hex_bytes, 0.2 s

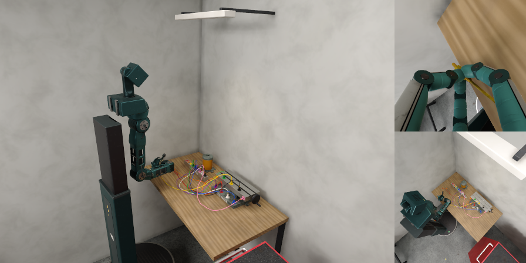R -337 1027 1734, -50 70 51, 52 71 -47, 0, tips 0 -1 146, 9 5 150, -11 6 150. Base. Camera 1940, 1 37 93, 100 -2 0

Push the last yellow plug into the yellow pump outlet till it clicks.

9947F672B62E7F16BDD83800800800800800800800800800800800800
